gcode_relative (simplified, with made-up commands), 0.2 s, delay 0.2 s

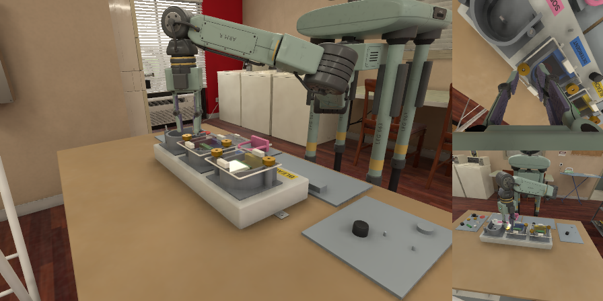R 749 -95 142, 1 0 -100, -72 69 0, 34. Base. Camera 1073 501 309, -56 -75 -34, -79 61 -3

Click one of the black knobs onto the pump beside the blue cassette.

G91 G1 X-9.5 Y44.8 Z-0.5 A0.1 B0.0 C5.2 S38.0
